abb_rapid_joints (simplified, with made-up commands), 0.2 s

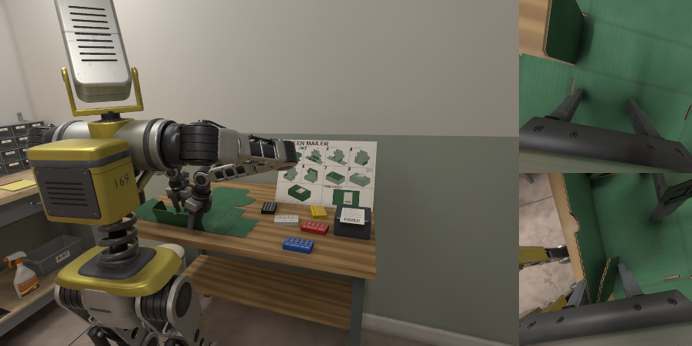R joints 71 36 -106 121 56 -57 14, 317 -35 33, 9 33 -94, 98 -19 3, 45. L joints 70 26 -97 96 58 -71 67, 447 67 17, 21 -4 -98, -18 -98 0, 79. Torso joints 459. Base. Camera -550 -502 519, 93 22 -30, 22 -98 -5
T_ROB_R: MoveAbsJ [71.3,36.0,-105.9,121.4,56.1,-56.9,14.1], v10, fine, tool0;
T_ROB_R: g_MoveTo 44.9;
T_ROB_L: MoveAbsJ [69.6,26.3,-97.2,96.2,57.7,-71.2,66.6], v10, fine, tool0;
T_ROB_L: g_MoveTo 79.3;
Set_torso [458.8];
Set_base [0.0,0.0,0.0];

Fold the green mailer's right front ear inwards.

T_ROB_R: MoveAbsJ [71.8,34.1,-105.3,119.1,62.8,-56.2,10.4], v80, fine, tool0;
T_ROB_R: g_MoveTo 44.8;
T_ROB_L: MoveAbsJ [68.7,25.7,-97.8,94.9,57.4,-70.3,66.4], v40, fine, tool0;
T_ROB_L: g_MoveTo 80.0;
Set_torso [458.0];
